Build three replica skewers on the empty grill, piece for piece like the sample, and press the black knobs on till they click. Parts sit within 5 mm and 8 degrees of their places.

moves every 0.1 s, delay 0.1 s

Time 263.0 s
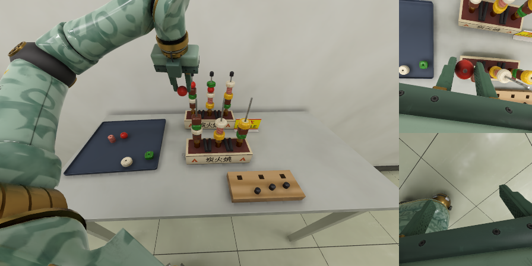C542 R626674231500600500586500450110e613581170 L489546353504591540599501489032e420522327 E530542

L550492480500502499500
L550499480500502500500
L542505482e538493501
L530507487e526494499
L517505492500501499500e514499500
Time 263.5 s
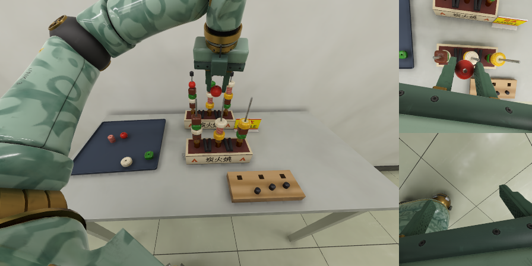C542 R626673231500600500586500450110e613580170 L514542342505592540599501486032e442513329 E530542

L506502497
hold
hold
hold
L500499507
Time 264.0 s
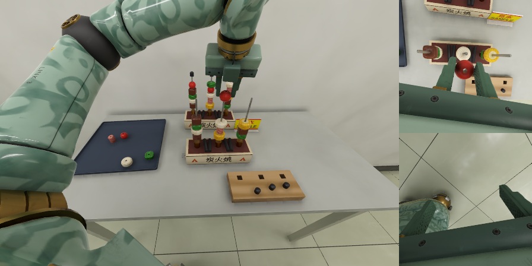C542 R626674231500600500586500450110e613581170 L519545341506592540599500485032e447513329 E530542

L501500514
L502501516
L502502514
L501502508
L500503503
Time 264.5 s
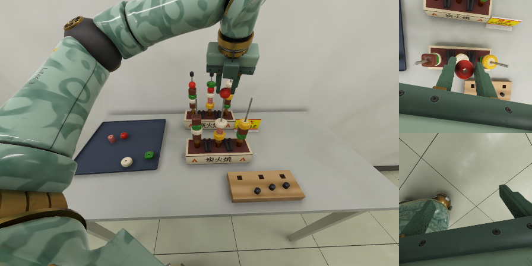C542 R626674231500600500586500450110e613581170 L520545347506592540599500486032e447514329 E530542

L500506500
L500509500
L499513500
L499518499
L499525499
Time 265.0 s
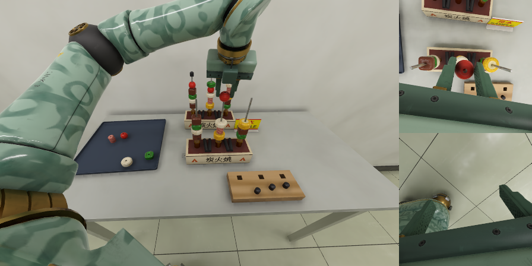C542 R626674231500600500586500450110e613581170 L520549348506591540599500485032e447517330 E530542

L500531500
L499532500
L499528499
L499521499
L500515499
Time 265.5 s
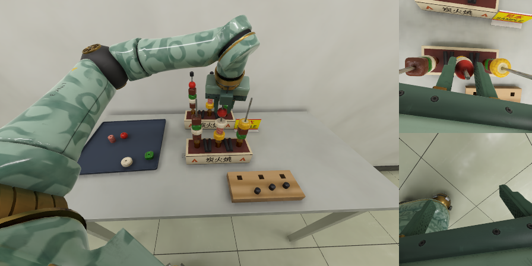C542 R626674231500600500586500450110e613581170 L520564348506592540599500486032e445526333 E530542

L500507499
hold
L499501500
hold
hold
hold
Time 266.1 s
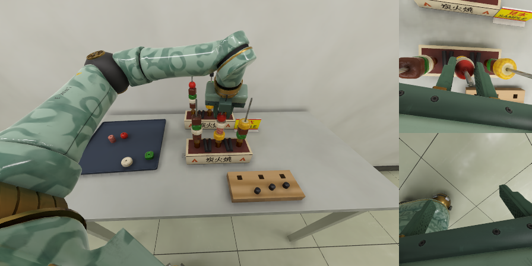C542 R626674231500600500586500450110e613581171 L520568348506591540599500485032e445528333 E530542

L500501500500500500515
hold
hold
hold
L499497495
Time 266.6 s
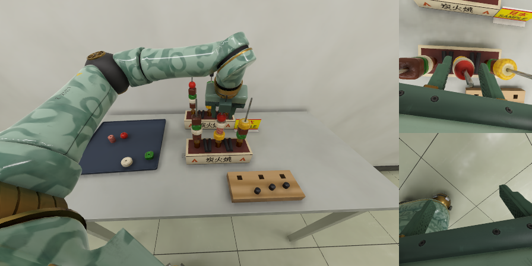C542 R626674231500600500586500450110e613581170 L520568348506591540599500485047e445529333 E530542

L498495488
L496492478
L495491468
L491492468
L485497476500500501500
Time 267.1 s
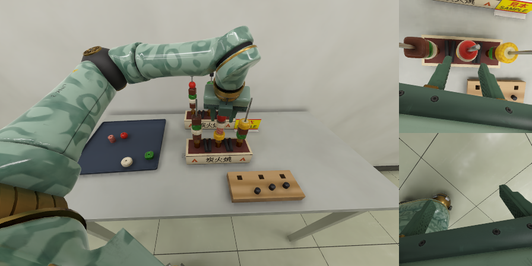C542 R626674231500600500586500450110e613581170 L519565337506591540599499485047e445526333 E530542

L473503487
L459508496
L450512502
L447513506
L447514509
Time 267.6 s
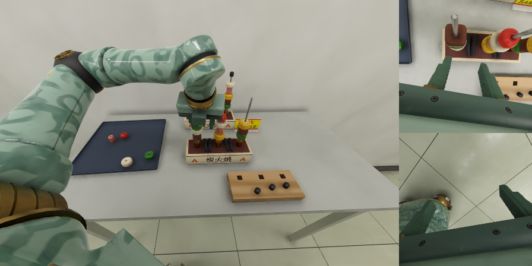C542 R626674231500600500586500450110e613581170 L500569334506591541599500485047e430528332 E530542

L447514510
L448514511
L448514513500500500500
L448514514
L449514514
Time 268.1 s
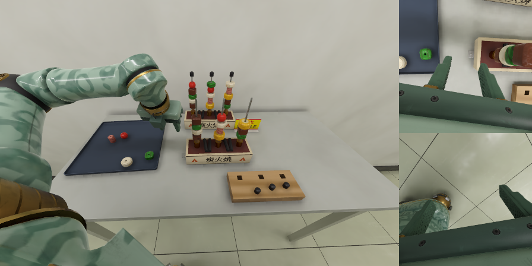C542 R626674231500600500586500450110e613581170 L473576340506591540599500485047e400536320 E530542

L449514515
L449513516
L449513517
L450514518
L450514518
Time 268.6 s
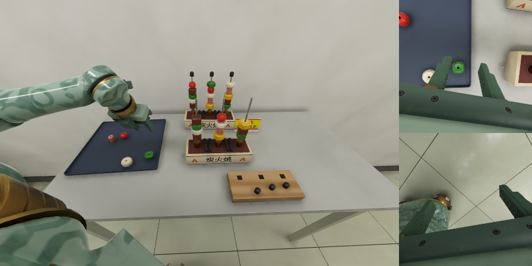C542 R626674231500600500586500450110e613581170 L446584349506591540599500485047e379541297 E530542

L450514518e485506468
L450514518
L451514519500500499500
L451514519
L451513519
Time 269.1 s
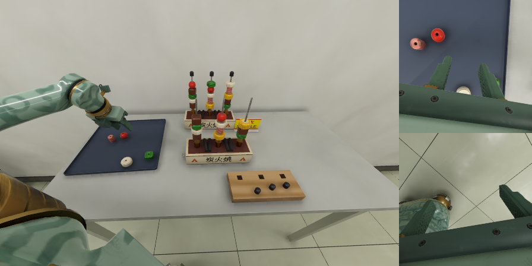C542 R626673231500600500586500450110e613580170 L420591359507591540599499485047e371543281 E530542

L451514519e498503493
L452514519e499504496
L459512516e500503500
L470508510
L483504505
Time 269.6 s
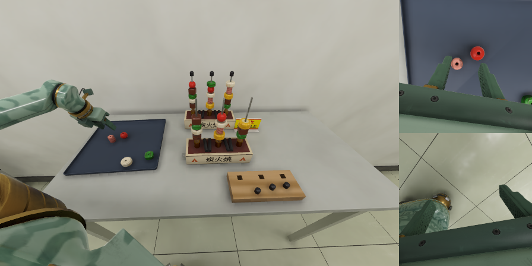C542 R626673231500600500586500450110e614580170 L396599369507592540599499485047e370544277 E530542

L493502502
hold
hold
hold
hold
hold
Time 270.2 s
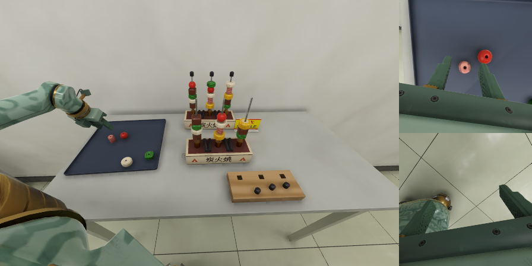C542 R626674231500600500586500450110e613581170 L393599370506591540599500485047e370544278 E530542

L501500500
hold
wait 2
L501506499500504500500
L502514498500508500500
L502521498500511500500
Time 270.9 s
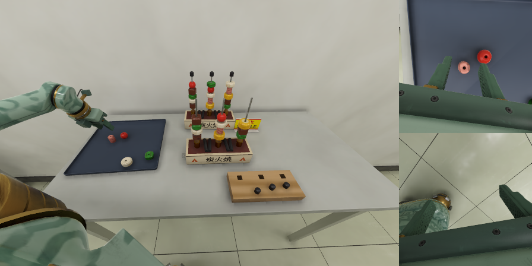C542 R626674231500600500586500450110e613581170 L393601370507591540599500483047e370544278 E530542

L502525498500512500500
L501524499501508500500
L500519499
L500511499
L500503499
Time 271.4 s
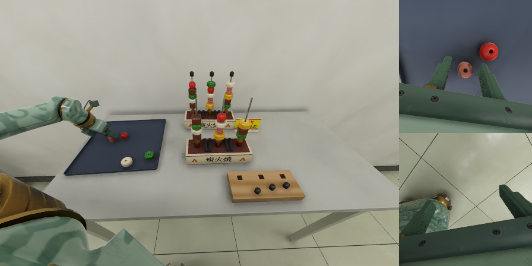C542 R626674231500600500586500450110e613581170 L394612369513591539595500468047e371545279 E530542

hold
hold
L500499500500500500475
hold
hold
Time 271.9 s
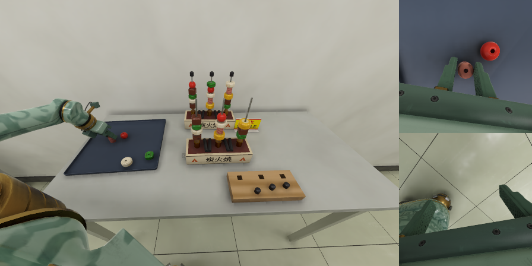C542 R626674231500600500586500450110e613581170 L394613369513591539595500469025e371545279 E530542

hold
L500498500
L500491500500500500495
L501483499e499502497
L506479497
L513478494500499500500
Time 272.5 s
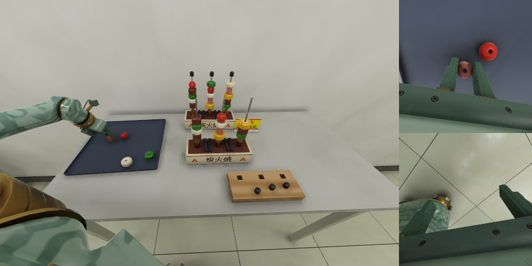C542 R626674231500600500586500450110e613581170 L394610369513591539595500469025e370545278 E530542

L526476489
L539473485499498500500
L546472482499497500500e501498503
L548473482500497500500e501500505
L549474483500497499500e503499511
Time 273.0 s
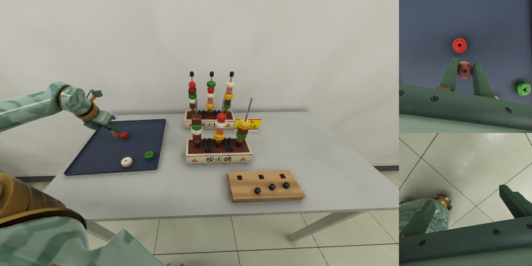C542 R626674231500600500586500450110e613581170 L409596363511591539596501472025e370543277 E530542

L549475483499497499500e506497519
L550476483499497500500e509498526
L550476484500497500500
L550476484500496500500
L551477484500496500500
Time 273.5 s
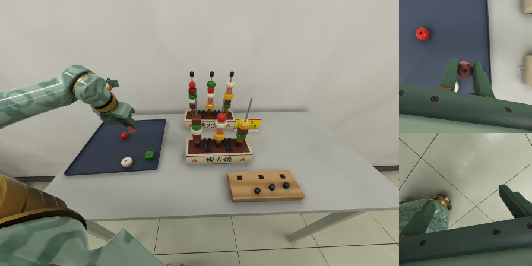C542 R626674231500600500586500450110e613581170 L435583354509591540597500478025e374542287 E530542

L552477485500496500500
L551477486499496500500
L551477487499496500500
L551477488500496500500
L552478489500496500500
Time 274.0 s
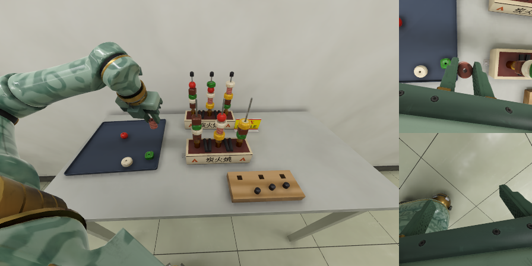C542 R626674231500600500586500450110e613581171 L462571346506591540599500485025e390538311 E530542

L552479489500496500500
L553479490500497500500
L553479492500497500500e556475522
Re501500500 L554479493500496499500e556470514
L554479495501496499500e556472509
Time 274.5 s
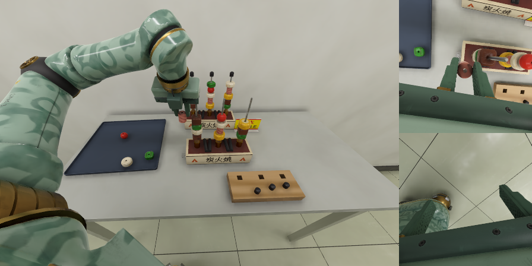C542 R626674231500600500586500450110e613581170 L490560340502592540600501492025e419528328 E530542

L554480497501497500500e556477504
L554481499500498500500e554476498
L553482501500497499500e551478494
L554483504501497499500
L554483507501498499500
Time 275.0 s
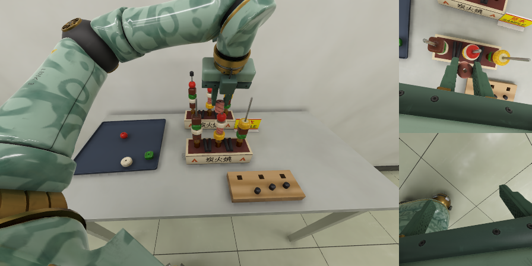C542 R626674231500600500586500450110e613580170 L518550339499592540600501499025e448514329 E530542

L551486508500498499500
L540488508
L526492506
L512495504501500499500
hold
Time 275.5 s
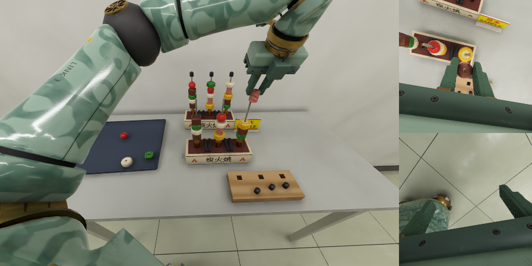C542 R626674231500600500586500450110e613581171 L541543342498592540600501503025e471509323 E530542

L500500501
hold
hold
L499499500
hold
L498499500
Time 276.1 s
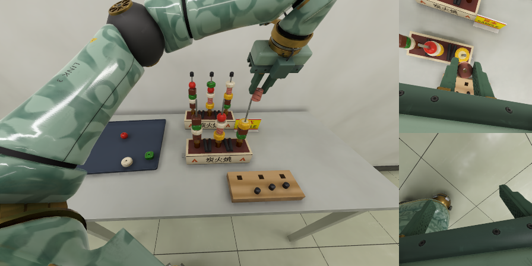C542 R626674231500600500586500450110e613581171 L542543342499591541600500503025e472509322 E530542

hold
hold
hold
L499499506
L499500512
L498501514
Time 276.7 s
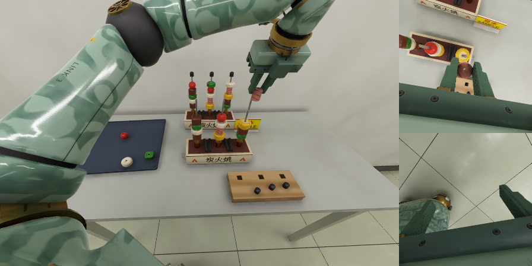C542 R626674231500600500586500450110e613581171 L542543343499591541600500503025e472509322 E530542

L498502512
L499502507
L500504503
L500506500
L499508499
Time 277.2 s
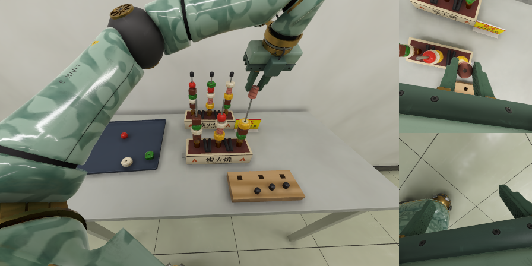C542 R626674231500600500586500450110e613581171 L542544349499591541600500503025e472511323 E530542

L499507499
L499505500
hold
L500501499
L500500499
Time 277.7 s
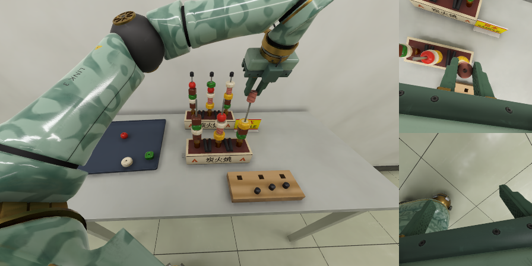C542 R626674231500600500586500450110e613581171 L542548349499591541600500503025e471512324 E530542

hold
L499500500
L499507500
L499515500
L500525499
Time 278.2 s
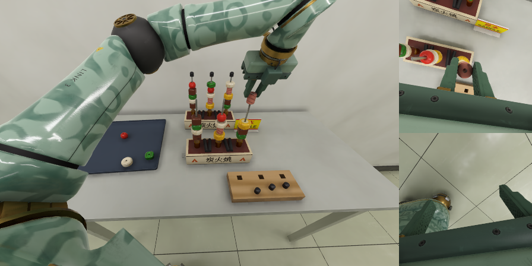C542 R626674231500600500586500450110e613581171 L542550349499591541600500503025e471513325 E530542

L500531499
L499532499
L499529500
L499522500
L500515499
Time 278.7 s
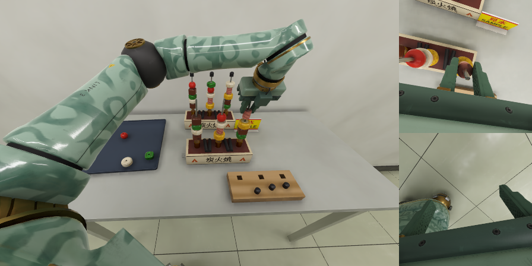C542 R626674231500600500586500450110e613581171 L542565349499591541600500503025e470522328 E530542

L500506499
hold
L499502500
hold
L499502500500500501526
hold
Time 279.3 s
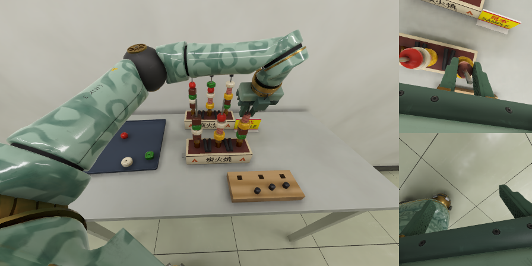C542 R626674231500600500586500450110e613581171 L542567349499591541600499503025e470525329 E530542

hold
hold
L500498497
L500496491
L500493483
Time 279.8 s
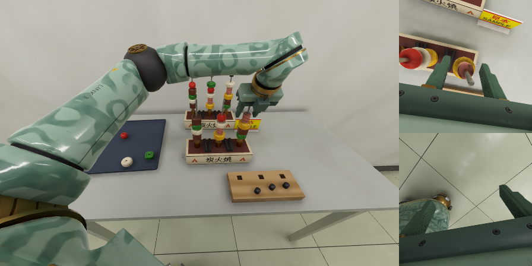C542 R626674231500600500586500450110e613581171 L542568348498591541600500503051e470525329 E530542

L501491473
L499491467e504497498
L492496472e497499501
L481502481e487498504
L465506487e470494507
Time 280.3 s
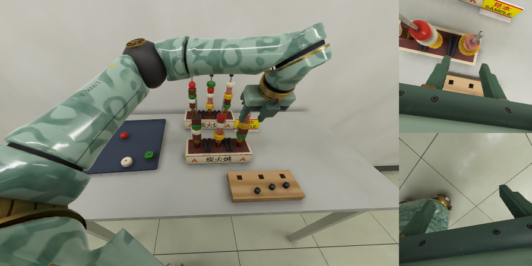C542 R626674231500600500586500450110e613580170 L540564335499591541600500503051e470522328 E530542

L452509490
L445511494
L444513498
L445514501
L444514504
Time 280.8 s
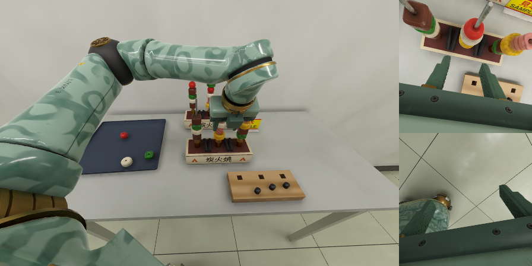C542 R626674231500600500586500450110e613580170 L517569331499591541600500503051e449523332 E530542

L445513507
L444513509
L445514511
L446514512
L448514515
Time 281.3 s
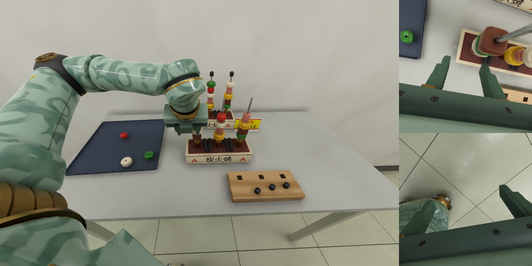C542 R626674231500600500586500450110e613580170 L488577335499591541600500503051e418529329 E530542

L448513517
L449513518499500500500
L449513519
L450514521
L451513522
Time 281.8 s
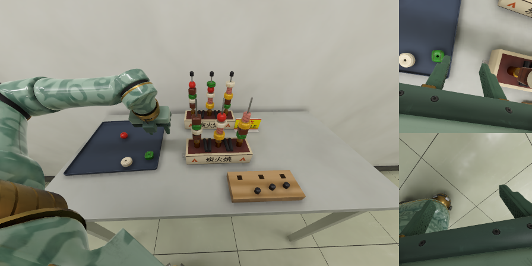C542 R626673231500600500586500450110e614580170 L461584345499592540600500503051e390538311 E530542

L452513524
L452513525
L452513527
L453513527
L453514528
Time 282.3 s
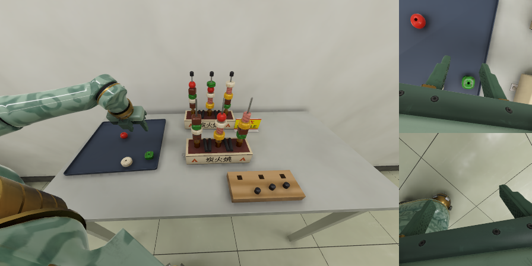C542 R626674231500600500586500450110e613580170 L436591358499592540600500503051e377543294 E530542

L454514528
L454513527e495503492
L456513525e497504495
L466510519e499503498
L478507512501500500500
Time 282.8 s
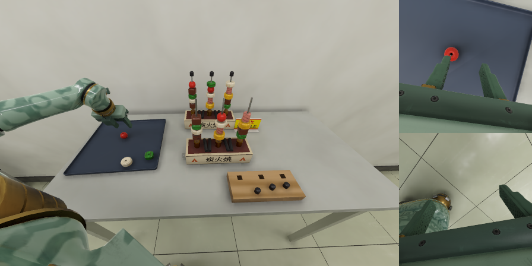C542 R626673231500600500586500450110e614580170 L411599372499592540600500503051e374544288 E530542

L489503506
hold
hold
hold
hold
hold
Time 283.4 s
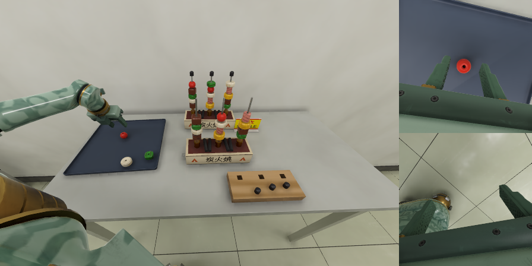C542 R626673231500600500586500450110e614580170 L405601376499591541600500503051e374544288 E530542

L502500500
hold
hold
hold
L500505500
L500513499
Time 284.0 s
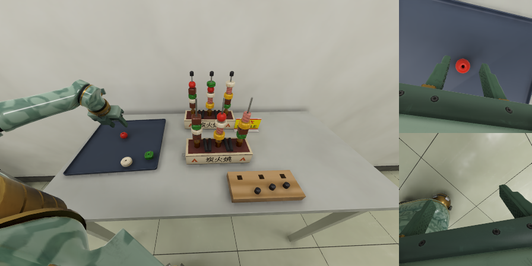C542 R626673231500600500586500450110e614580170 L406601376499591541600500503051e374544288 E530542

L500523499
L499529500
L499526500
L500518499
L500508499
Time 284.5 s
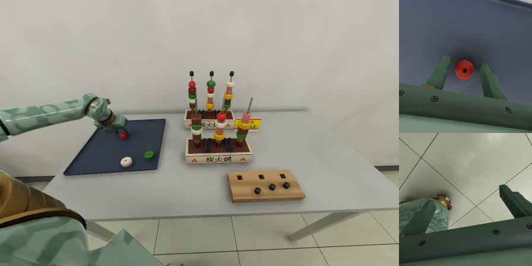C542 R626673231500600500586500450110e614580170 L406613376499591541600500503051e375544290 E530542

hold
hold
L500499499500500500478
hold
hold
L500500500
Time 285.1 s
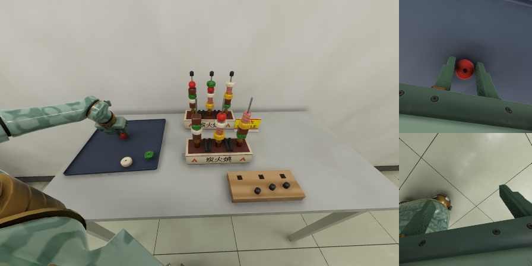C542 R626673231500600500586500450110e614580170 L406614375499591541600500503032e375544290 E530542

L500498500
L500491500500500500496
L501481500
L507472498
L514466495
L525464491
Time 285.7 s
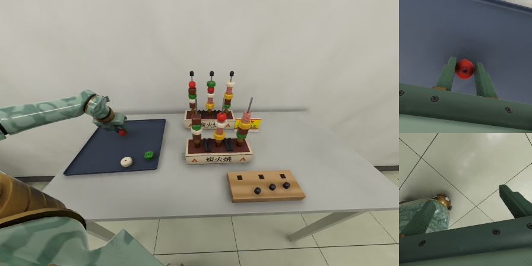C542 R626673231500600500586500450110e614580170 L407607375499591541600500503032e375544289 E530542

L536464487
L542466484
L543468482
L544469481
L545470481
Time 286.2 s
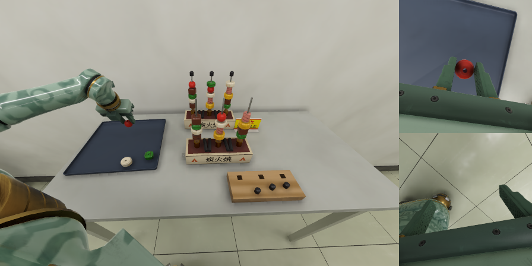C542 R626673231500600500586500450110e613580170 L425589368498591541600500503032e376542292 E530542

L545470481
L545470480
L545470480e522490530
Re499499501 L546470480e526485531
L545471480e528481531
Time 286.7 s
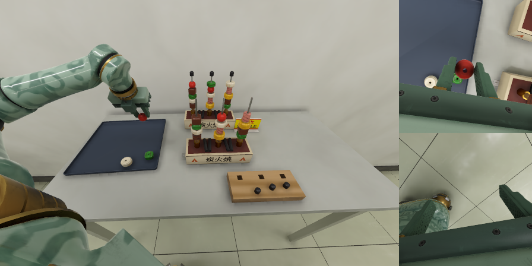C542 R626674231500600500586500450110e613580170 L448573358499591541600500503032e384539305 E530542

L544471480
L545470481
L545470482
L545471482
L547472483
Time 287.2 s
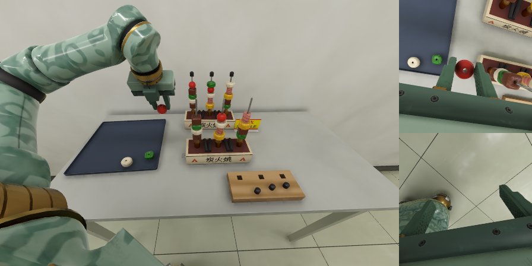C542 R626674231500600500586500450110e613580171 L471558348499591541600500503032e403529320 E530542

L548474486e547471514
L546477489e544471508
L537482492e536477504
L524489496
L512494498
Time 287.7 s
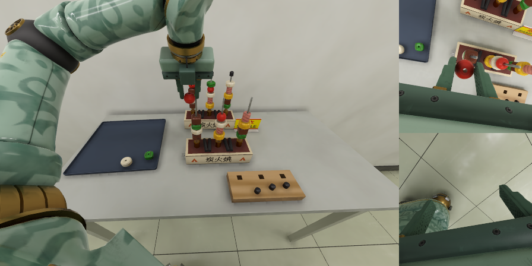C542 R626674231500600500586500450110e613580170 L494545340498591541600501503032e425514327 E530542

hold
hold
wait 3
L499500500
L498500500
hold
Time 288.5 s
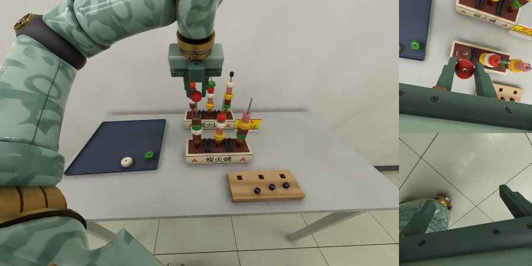C542 R626674231500600500586500450110e613580170 L498544340499591541600500503032e429513327 E530542

hold
L500499499
L500499500
L500500507
L500500514
L500501516
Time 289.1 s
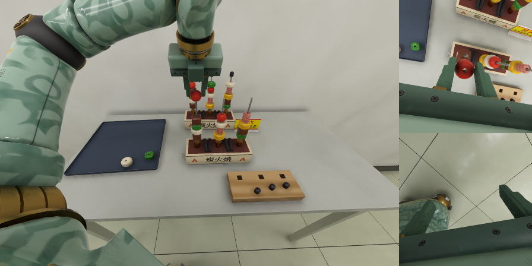C542 R626674231500600500586500450110e613580171 L498545342499591541600500503032e429513327 E530542

L500502513
L500503508
L500504503
L500506500
L499509499
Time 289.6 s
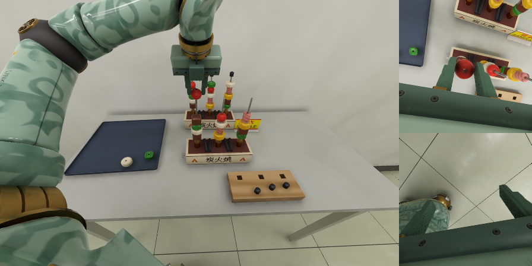C542 R626674231500600500586500450110e613580170 L498546347499591541600500503032e428515328 E530542

L499513499
L499518500
L500526500
L500532500
L499526499
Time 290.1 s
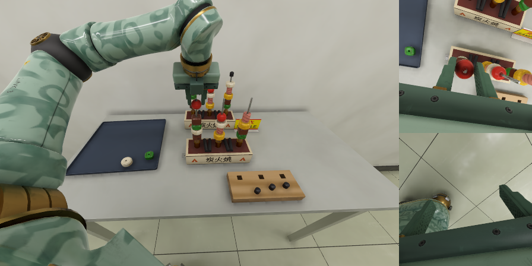C542 R626674231500600500586500450110e613580171 L498557347499591541600500503032e428520329 E530542

L499517499
hold
hold
hold
L499502500500500500522
hold
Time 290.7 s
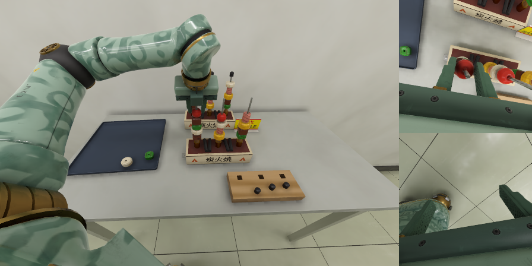C542 R626674231500600500586500450110e613580171 L498562347499591541600500503032e427524330 E530542

hold
hold
L500498498
L500495490
L501493481
